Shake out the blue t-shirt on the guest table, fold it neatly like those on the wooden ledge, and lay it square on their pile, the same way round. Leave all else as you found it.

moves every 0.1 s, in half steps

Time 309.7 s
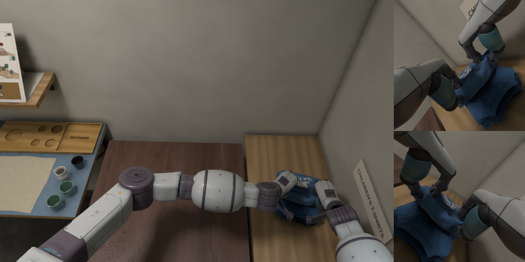C549 R615782398512595528507471595023t521535652i530577655m506579654e604704249 L583782408512595528436529429023t521465652i530421655m505423654e443727379

Rt500494501i500510499m500508500 Li500490499m501490500
Rt500499500i500502499m500503500 Lt500501500i500498500m500497500
Li500503500
Lm500501500
Lt500496500i500499500
R498500496 L499500494t501492499i500501500m500501500
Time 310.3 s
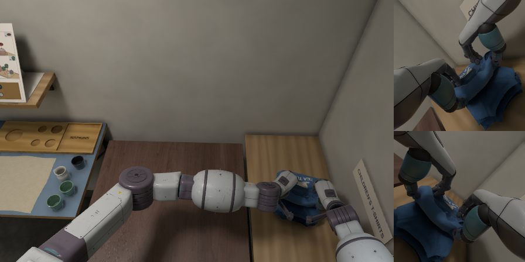C549 R615782398512595528507471595036t522530653i530586654m506586654e604704249 L583782408512595528436529429035t521469653i530413654m506414654e443727379

R497500490 L497500490t501488498i500504499m500503499
R498500486e503492492 L495500486t501489498i500506499
R498500486497500500500e503488492 L497498488499500502500t500494499i500504499
R494498488 L498500486t500500501i500500501m500501500
R494500488 L498500486t499503501
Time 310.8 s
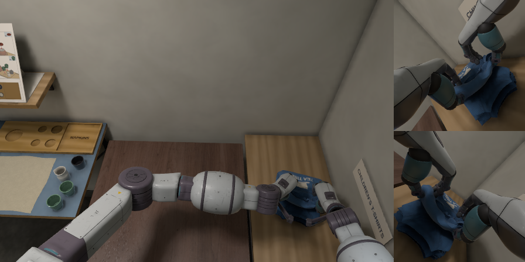C549 R614781394512595527507472596036t522530653i530586654m506586654e605703246 L582782405512595527436528429022t522459652i530417654m506416653e443727379

R499502492499500502500 Lt500503501m500500501
Lm500501501
R500500500 Lt500502501
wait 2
Lm500501500
hold
L498500499
hold
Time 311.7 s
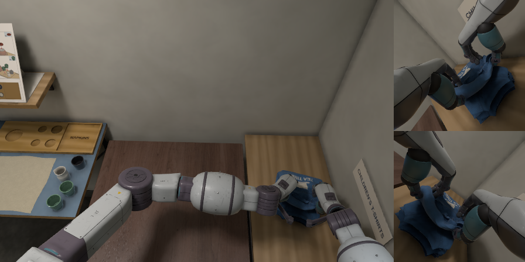C549 R614782394511596527507472596036t522530653i530586654m506586654e605703245 L582782404512595527436528429025t522463653i530417654m506418654e442727379

hold
hold
R499500494 L498500496497500500500
R497500488 L496500489
R494500481497500500500 L494500481e498496503
R492500477 L493500475497500500500
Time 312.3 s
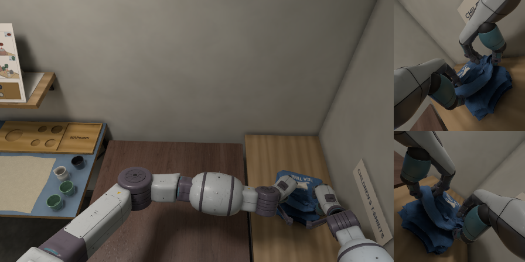C549 R613782391511596526507473596036t522530653i530586654m506586654e605703243 L581782402511596526436527428025t522463653i530417654m506418654e442727380

R493500475496500502500 L493500475496500502500
R492504474 L491502476
R492500474496500502500 L492500474496500502500
R492502474496500502500 L492500474496500502500
R492498474496500502500 L493500475496500502500
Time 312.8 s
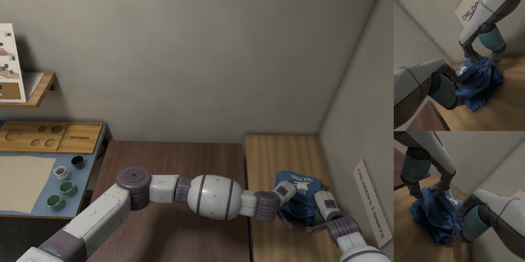C549 R611782385510597523508476597036t522530653i530586654m506586654e606702238 L579782395510597523435524428025t522463653i530417654m506418654e441728380

R493500472496500502500 L492500474496500502500t500506500i500499500m500497500
R493500475496500502500 L493500475495500504500t500507500i500498500m500496500e499496502
R492500477493500502500 L492500474495500504500e502496501
R492500474493500502500 L493500472496500502500e500498500
R493498472493500502500 L492500474494500501500
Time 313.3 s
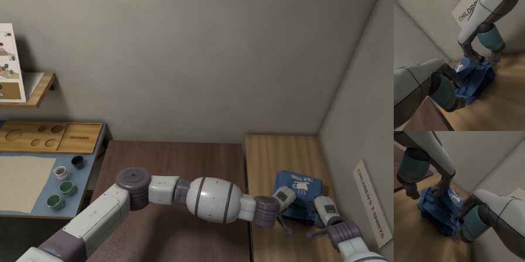C549 R609782378509598519508480598036t522530653i530586654m506586654e606700233 L576782388508598520435520427035t521470653i530415654m506414654e440728380

R493498472 L492496474493500502500
R491494476495500504500 L492494474493500502500
R491492476493500502500 L493492475495500504500
R493488480493500502500 L493490480495500504500
R492486484493498502500 L493486482493500502500
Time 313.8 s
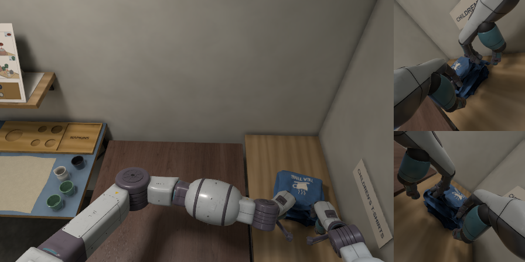C549 R607780371507599515509485598036t522530653i530586654m506586654e606699228 L574780382506599515435515426035t521470653i530415654m506414654e440729380

R492482487 L492482487493500502500
R493478490496500502500e502482494 L493478490
R493476490495500504500 L494474491496500502500e500482507
R494474495495500504500 L495476494496500502500
R497480498 L496478499496500502500
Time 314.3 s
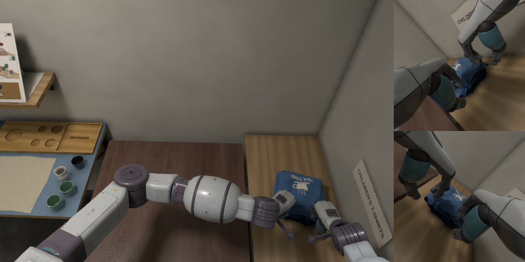C549 R605774369504599511508489599036t522530653i530586654m506586654e607695227 L572774379505599511435512425035t521470653i530415654m506414654e439726382

R498492499497500500500 L497492498
hold
hold
hold
R499488502497500500500 L495488504497502500500
